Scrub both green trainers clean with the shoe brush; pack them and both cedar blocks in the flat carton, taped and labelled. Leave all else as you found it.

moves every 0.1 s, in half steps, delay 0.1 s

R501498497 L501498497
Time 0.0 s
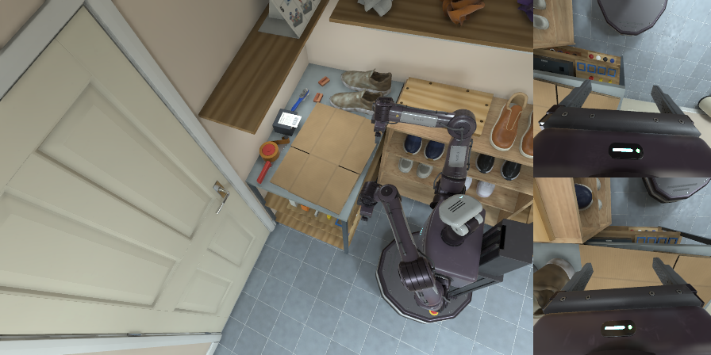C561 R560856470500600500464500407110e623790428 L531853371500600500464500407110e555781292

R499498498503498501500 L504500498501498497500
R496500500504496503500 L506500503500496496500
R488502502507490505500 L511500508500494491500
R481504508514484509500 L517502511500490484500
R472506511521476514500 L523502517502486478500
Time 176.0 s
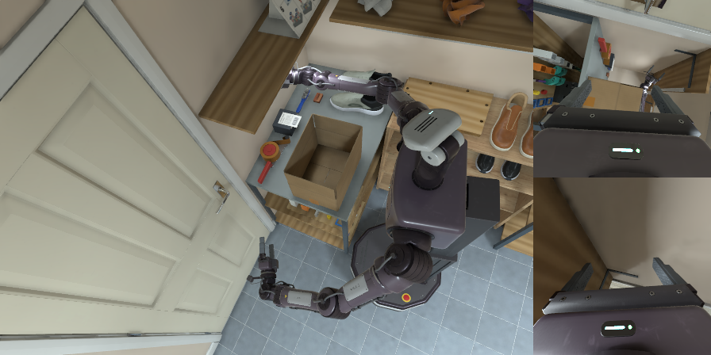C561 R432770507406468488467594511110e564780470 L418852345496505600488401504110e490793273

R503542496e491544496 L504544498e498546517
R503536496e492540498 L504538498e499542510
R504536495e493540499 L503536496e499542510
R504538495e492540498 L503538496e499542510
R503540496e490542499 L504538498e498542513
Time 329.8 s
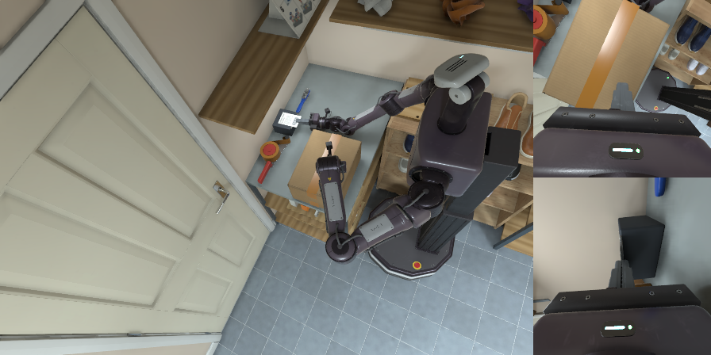C561 R457872516404505528505600498000e573814480 L500824414505591542600499490000e501763311

R506492499
R513488495
R525486491
R532480492
R535472493
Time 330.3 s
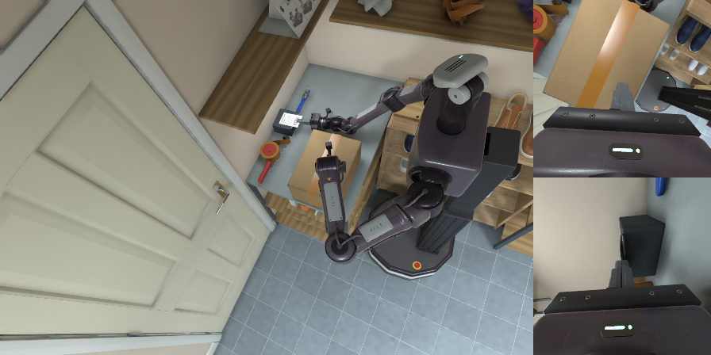C561 R459871515404505528505600498000e578813486 L500824414505591542600499490000e501763311

R537464489
R538452486e541470555
R538442486
R541434487
R542432484500498500500
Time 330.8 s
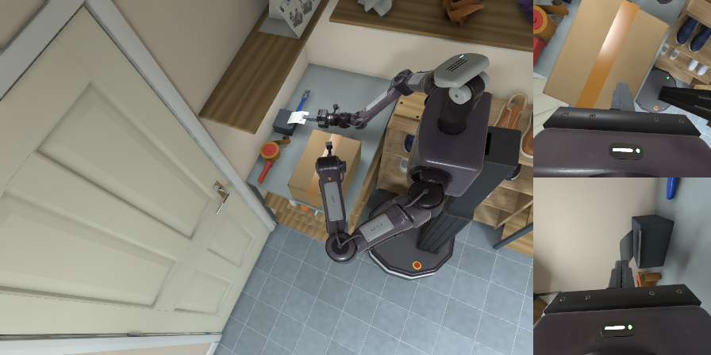C561 R469860512404505529505600499000e591806501 L500824414505591542600499490000e501763311

R540430474498488496500
R538430457497472490500
R541428437498456488500
R550428421498444488500
R557434408501436490500
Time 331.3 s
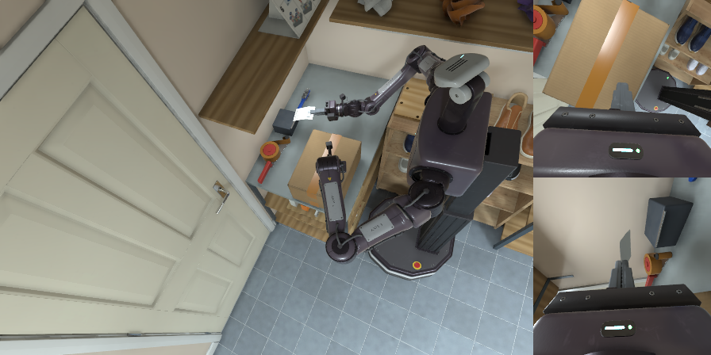C561 R481841503401512510512599499000e607788516 L500824414505591542600499490000e501763311

R562444401506430494500
R567454396508426498500
R568466395509424500500
R569478397506426499500
R568486398504430498500
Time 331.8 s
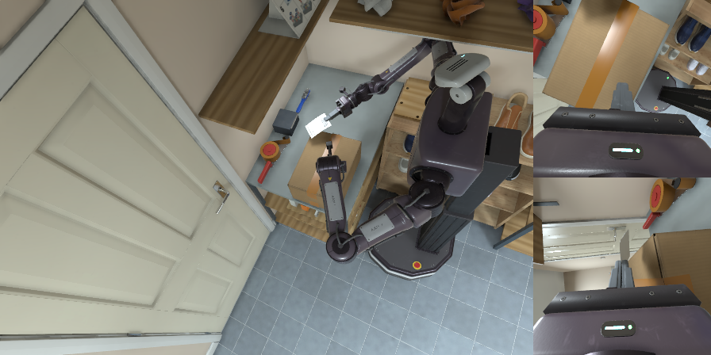C561 R498827476416519449514598514000e620770522 L500824414505591542600499490000e501763312

R562492405499436498500
R555498416495444496500
R543502429493452495500e454512502
R533502444494462497500
R524500460496474497500
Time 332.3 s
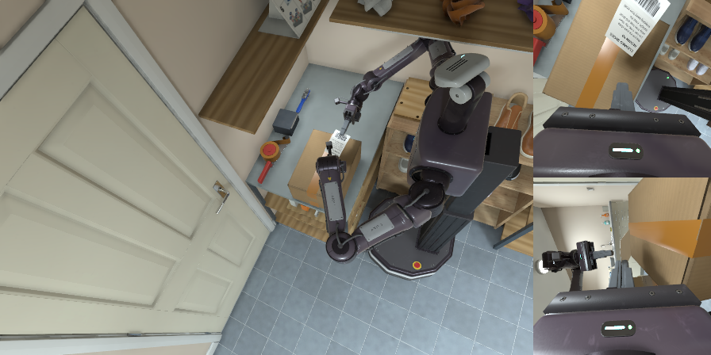C561 R514825453456519412507598518000e614770522 L500824414505591542600499490000e501763312

R517500473496484497500
R510500485499492498500
R506500494500496500500
hold
hold
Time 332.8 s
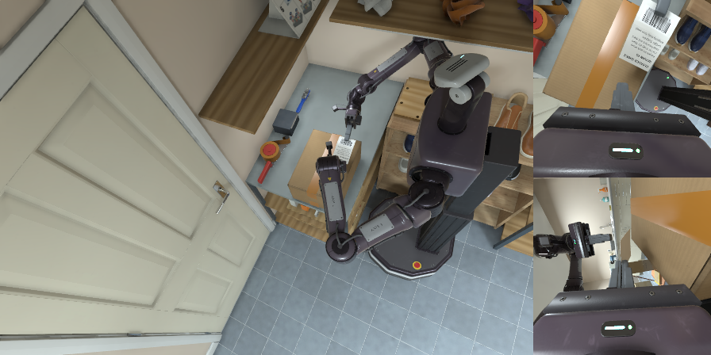C561 R518826447469518406506598517000e609771522 L500824414505591542600499490000e501763311

hold
R501498497
R501498497
R498500496
hold
R501500497
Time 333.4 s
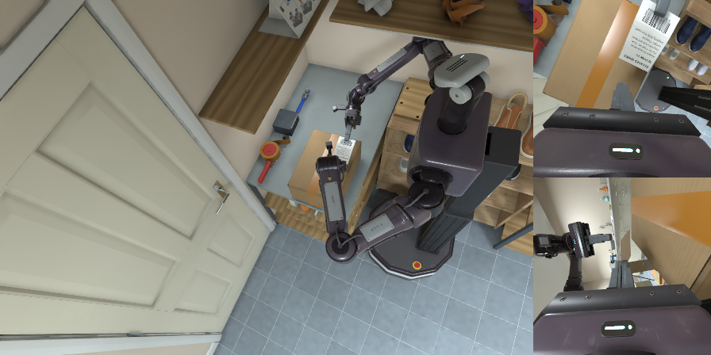C561 R517826446470517406506598517000e609772522 L500824414505591542600499490000e501763311

hold
hold
R504508498
R504518498 L502500499
R502528499 L505506504
R502534499 L509514513
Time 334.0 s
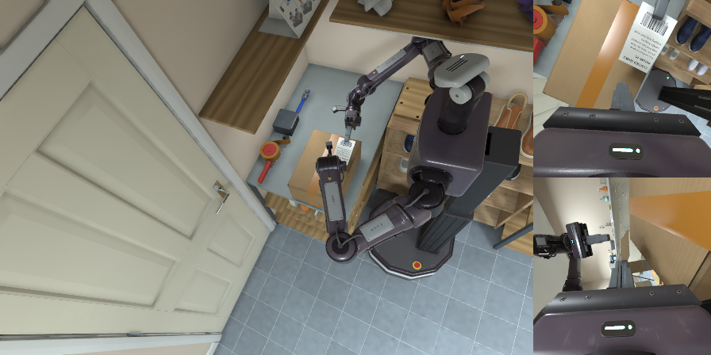C561 R517828446470517406505598517000e608772522 L500824414505591542600499490000e501763312

R502536499 L515526528
R502536499 L521536539501502502500
R502536499 L524540544
R504536498 L524540544
R504530498 L523538538500500500500
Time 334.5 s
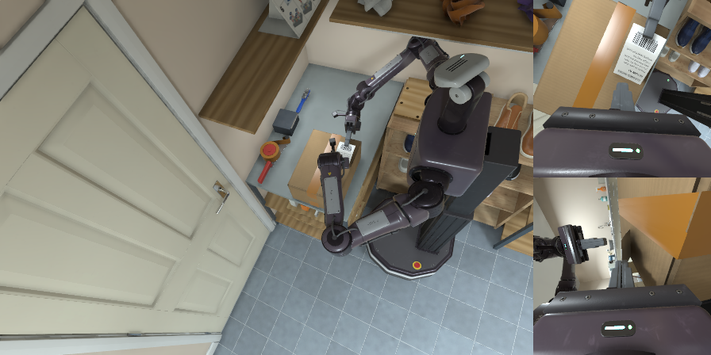C561 R517838447470517406505598516000e604777521 L504832423505591542599500489000e498767320

R502520499 L518536529
R502510499 L513532516
L506526506
L502526499
L501524497
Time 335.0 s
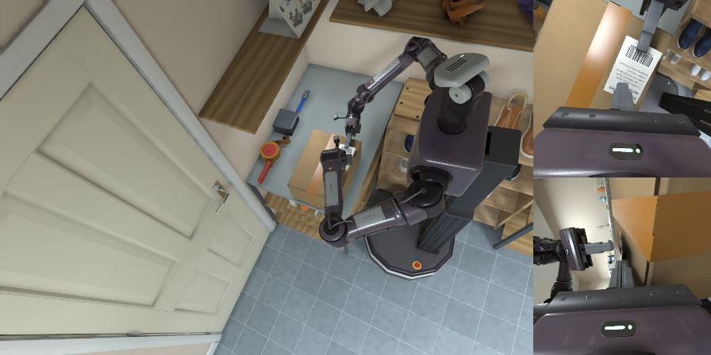C561 R517844447470517406506598516000e603779520 L508842431505591542599500489000e497773328

L504518498
L502512499
L501506497
hold
hold
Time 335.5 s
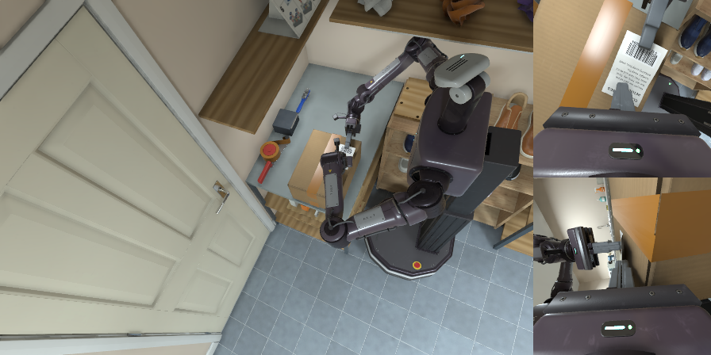C561 R517843447469517406506598517000e603779520 L508846431505590543599500489000e497775328

hold
R501496497501500502513
R501492497
hold
R502496499500500500500
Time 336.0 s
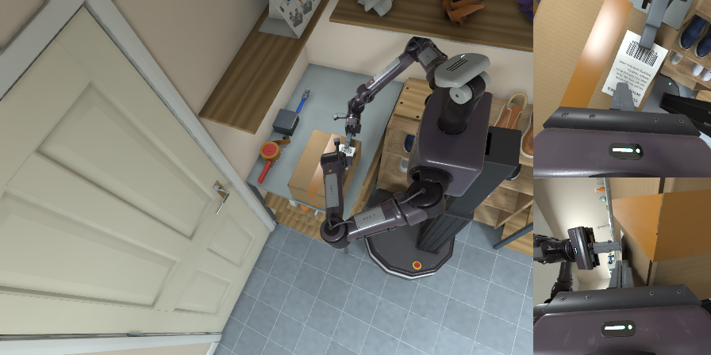C561 R517843447469517406505598517000e603779520 L508846431505590543599500489000e497775328

hold
R503498501
R507500508
R511500521
R521498539
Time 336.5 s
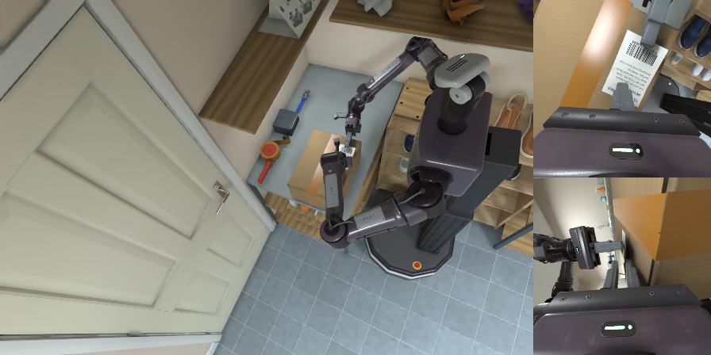C561 R518843447469517406505598516013e604778520 L508846431505590543599500489000e497775328

R527496551
R530496556
R530500556
R525512541
R515526524
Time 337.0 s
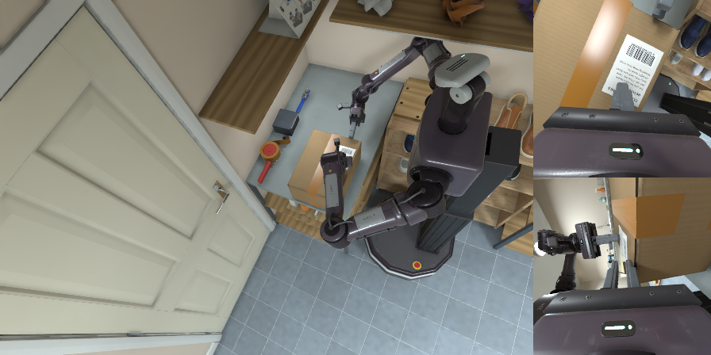C561 R525842462469517407505598517013e610774522 L508846431505590542599500489000e497775328

R506540506
R499544494
R496538488
R497526490 L502504499
R502514495 L505504504
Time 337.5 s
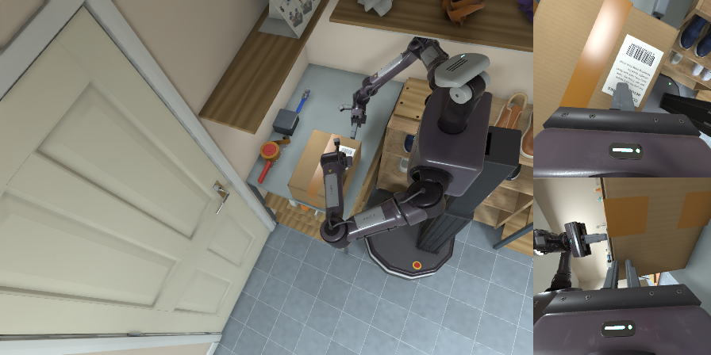C561 R526852464469517406505599516013e606778520 L508846431505590542599500489000e497775328

L509504513
L512504523
L516504530
L520504533
R500498496 L519504531
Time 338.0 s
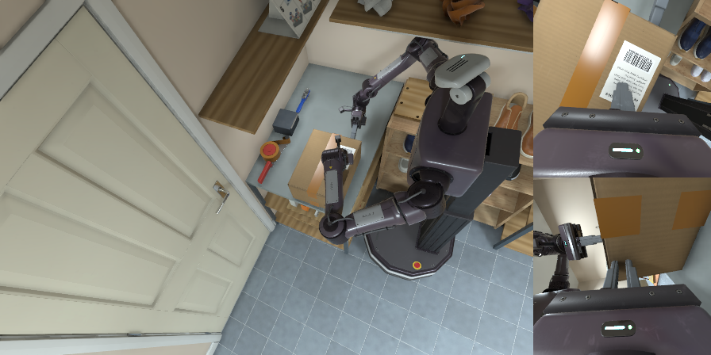C561 R526854464469517406505598517013e605779520 L510846435504591542599500489000e497776333

L516504530e496498534
L517504527e497500533
L516504525
L515504528
L515504528
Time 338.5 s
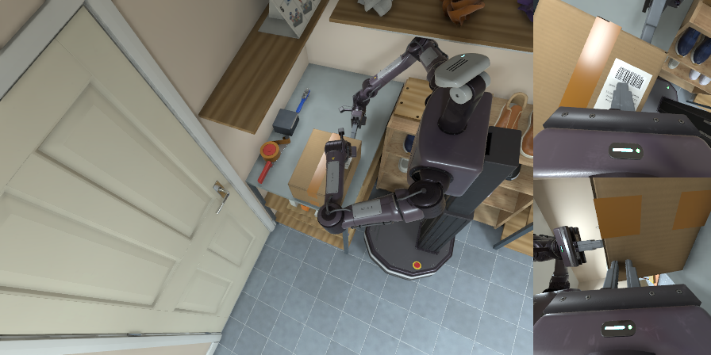C561 R526854464469517406505598516013e605779520 L514846443505591542599500489000e496776342

L515504528
L516502530
L516504530
L516502525
L511502517
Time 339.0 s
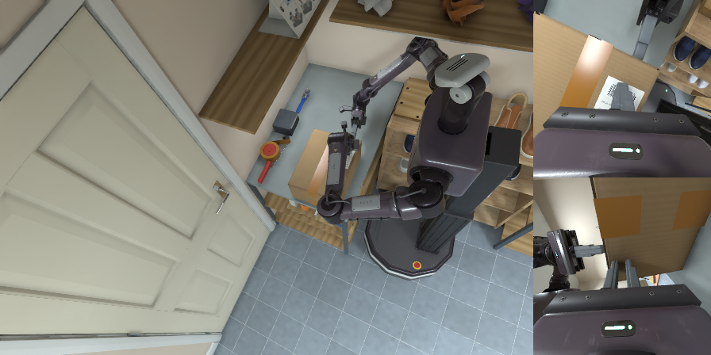C561 R526854464469517406505599516013e605779520 L518846451505591542599500489000e496777350

L507496508
L501486502
L498472496
L498464492
L498470492
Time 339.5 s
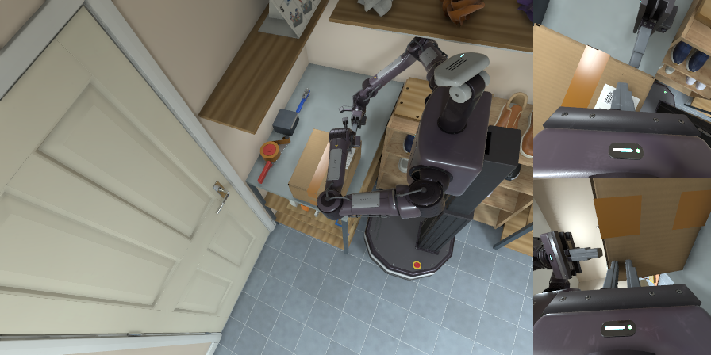C561 R526854464469517406505599516013e605779520 L519844454505591542599500489000e496776353

L499480494
L500488496
hold
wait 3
L500498496
hold
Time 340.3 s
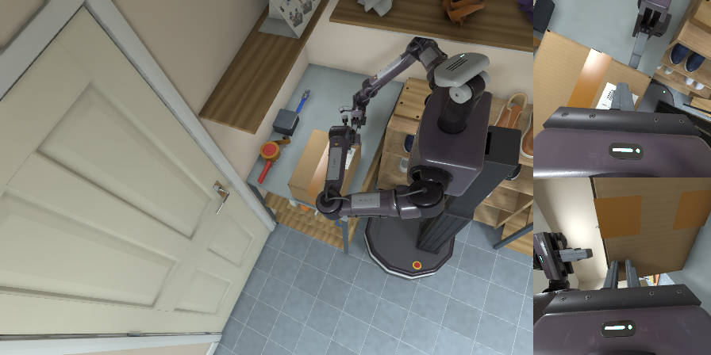C561 R526854464469517406505599516013e605779520 L519839453505591542599500489000e496773352

L500498496
hold
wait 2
R503496505500500500540 L499494489500500500540
R506492515500500500540 L494486480500500500540
R511478524502500499540 L486472466500500500540
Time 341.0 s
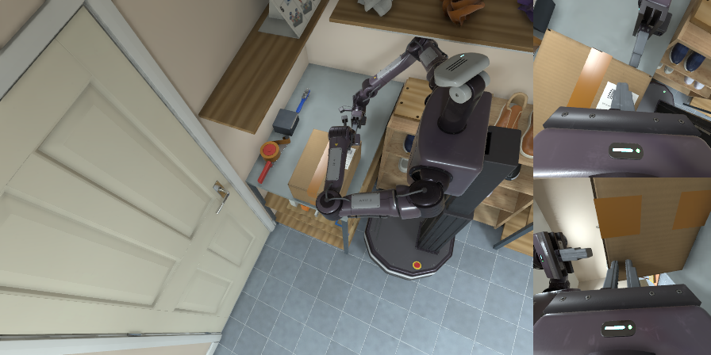C561 R526854465469517406505599516013e606779520 L518839452505591542599500489000e495773351

R515458528502500499540 L479460452500500500540
R518438529500500500531 L475450441500500500540
R518426525 L472446436500500500540
R516428521 L470446432500500500540
R514438517 L468446433500500500540e503452435
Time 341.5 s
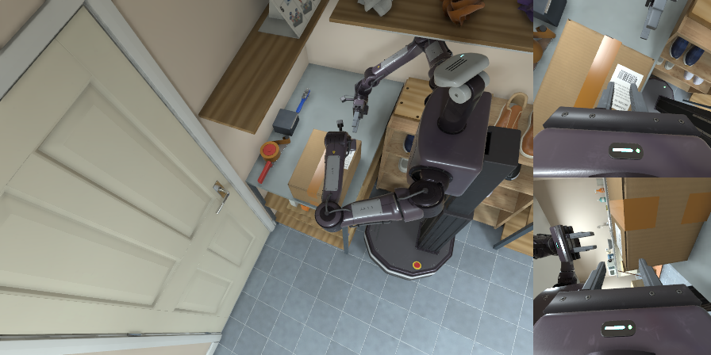C561 R530841472469518407506598517060e613771522 L512827439504591542599500489035e494767338

R508456511 L472450440500500500531e505446443
R506474506 L476456452e507456453
R503486501e500494500 L486470465e505468468
R502494499 L492480477e505478479
L496492488e502486492
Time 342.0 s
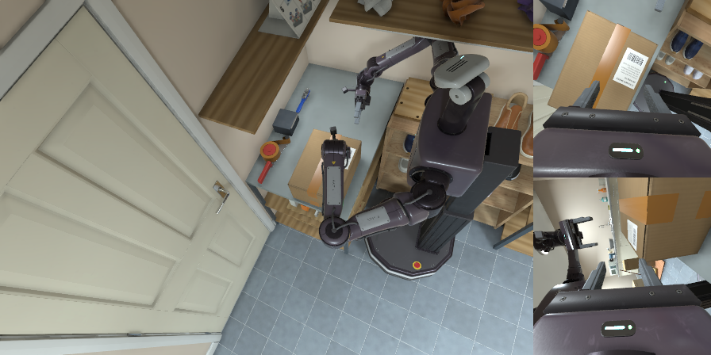C561 R532831476469518406506598517060e619765523 L505815425504590542599500489080e496756322

Le497496499
hold
hold
hold
hold
